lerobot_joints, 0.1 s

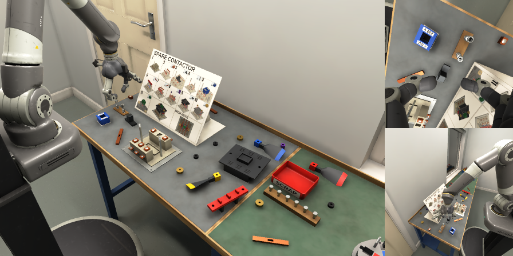R joints -32 23 -9 120 -8 43 -8, 485 178 127, 2 -2 -100, 95 30 1, 42, tips 0 -33 158, 30 125 157, 0 31 160, -30 125 157. Torso joints 717. Base. Camera -163 -877 831, 58 55 -60, 68 -74 -1
{"j1.pos": -31.7, "j2.pos": 23.3, "j3.pos": -9.2, "j4.pos": 119.6, "j5.pos": -7.7, "j6.pos": 42.8, "j7.pos": -8.2, "grip.pos": 27, "thumb_x.pos": 0.0, "thumb_y.pos": -33.4, "thumb_z.pos": 157.9, "index_x.pos": 30.3, "index_y.pos": 125.0, "index_z.pos": 156.7, "middle_x.pos": 0.0, "middle_y.pos": 31.4, "middle_z.pos": 160.3, "ring_x.pos": -30.3, "ring_y.pos": 124.9, "ring_z.pos": 156.8, "t1.pos": 716.8, "forward.pos": 0.0, "left.pos": 0.0, "turn_left.pos": 0.0}

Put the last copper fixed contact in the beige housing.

{"j1.pos": -27.8, "j2.pos": 28.8, "j3.pos": -3.4, "j4.pos": 111.7, "j5.pos": -10.2, "j6.pos": 44.4, "j7.pos": -24.3, "grip.pos": 27, "thumb_x.pos": 0.0, "thumb_y.pos": -33.3, "thumb_z.pos": 157.9, "index_x.pos": 30.3, "index_y.pos": 125.3, "index_z.pos": 156.9, "middle_x.pos": 0.0, "middle_y.pos": 31.5, "middle_z.pos": 160.2, "ring_x.pos": -30.3, "ring_y.pos": 124.2, "ring_z.pos": 156.8, "t1.pos": 716.8, "forward.pos": 0.0, "left.pos": 0.0, "turn_left.pos": 0.0}
